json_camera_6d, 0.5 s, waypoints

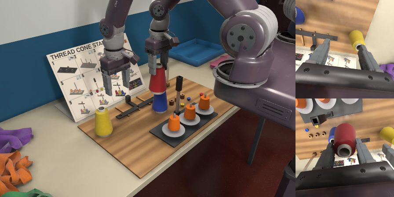R 40 -114 960, 0 85 53, -71 38 -60, 52. L -110 -40 919, 2 85 53, -71 38 -59, 70. Base. Camera 656, 0 -85 -53
{"right": {"position": [0.040, -0.114, 0.960], "rotation": [0.709, 0.372, -0.599, -0.705, 0.380, -0.599], "gripper": 0.052}, "left": {"position": [-0.110, -0.040, 0.919], "rotation": [0.700, 0.368, -0.612, -0.714, 0.380, -0.588], "gripper": 0.070}, "base": [0.000, 0.000, 0.000]}

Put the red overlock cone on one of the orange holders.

{"right": {"position": [0.089, -0.048, 0.876], "rotation": [0.709, 0.369, -0.601, -0.705, 0.377, -0.601], "gripper": 0.046}, "left": {"position": [-0.149, -0.025, 0.914], "rotation": [0.703, 0.369, -0.607, -0.711, 0.376, -0.594], "gripper": 0.070}, "base": [0.000, 0.000, 0.000]}
